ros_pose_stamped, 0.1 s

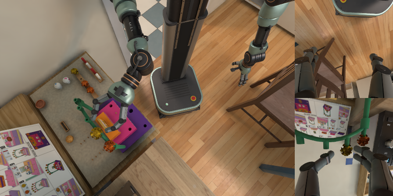R 370 -435 1090, 66 -73 -18, 72 68 -11, 48, tips 0 -33 146, 12 32 147, -12 32 147. L 144 334 625, -4 12 -99, -100 1 4, 126, tips 0 75 145, 12 -74 147, -12 -74 147. Base. Camera 485 -273 1592, -31 0 -95, 21 98 -7
right_pose: {position: {x: 0.3696, y: -0.4350, z: 1.0896}, orientation: {x: 0.274, y: 0.719, z: -0.290, w: 0.569}}
right_gripper: {position: 0.0476}
right_thumb: {thumb_x: 0.0000, thumb_y: -0.0329, thumb_z: 0.1456}
right_index: {index_x: 0.0115, index_y: 0.0318, index_z: 0.1467}
right_middle: {middle_x: -0.0115, middle_y: 0.0319, middle_z: 0.1466}
left_pose: {position: {x: 0.1442, y: 0.3335, z: 0.6245}, orientation: {x: -0.702, y: 0.710, z: 0.057, w: 0.031}}
left_gripper: {position: 0.1261}
left_thumb: {thumb_x: 0.0000, thumb_y: 0.0751, thumb_z: 0.1455}
left_index: {index_x: 0.0115, index_y: -0.0741, index_z: 0.1465}
left_middle: {middle_x: -0.0115, middle_y: -0.0741, middle_z: 0.1465}
base: {forward: 0.0000, left: 0.0000, turn_left: 0.000}

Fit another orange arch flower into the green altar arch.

right_pose: {position: {x: 0.3262, y: -0.4472, z: 1.0961}, orientation: {x: 0.342, y: 0.700, z: -0.294, w: 0.553}}
right_gripper: {position: 0.0480}
right_thumb: {thumb_x: 0.0000, thumb_y: -0.0331, thumb_z: 0.1456}
right_index: {index_x: 0.0115, index_y: 0.0312, index_z: 0.1466}
right_middle: {middle_x: -0.0115, middle_y: 0.0322, middle_z: 0.1466}
left_pose: {position: {x: 0.1437, y: 0.3341, z: 0.6243}, orientation: {x: -0.702, y: 0.710, z: 0.056, w: 0.032}}
base: {forward: 0.0001, left: 0.0001, turn_left: 0.000}
